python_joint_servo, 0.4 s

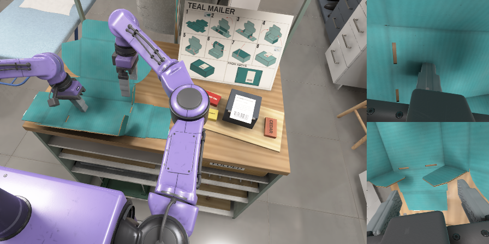R joints 100 6 86 56 -26 -127 2, 548 -13 130, -21 -1 -98, 98 7 -21, 94. L joints 106 52 64 106 -53 -74 67, 490 168 15, 0 -27 -96, -2 -96 27, 0. Torso joints 664. Camera 13 -270 749, 56 6 -83, 18 -98 6
right.servo_j([1.744, 0.099, 1.509, 0.971, -0.455, -2.225, 0.042])
right.gripper.move(0.094)
left.servo_j([1.847, 0.907, 1.116, 1.852, -0.922, -1.287, 1.163])
left.gripper.move(0.000)
torso.move(0.664)

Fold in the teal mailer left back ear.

right.servo_j([1.718, 0.189, 1.495, 1.172, -0.522, -2.121, 0.078])
left.servo_j([1.829, 0.901, 1.107, 1.840, -0.937, -1.276, 1.155])
torso.move(0.663)
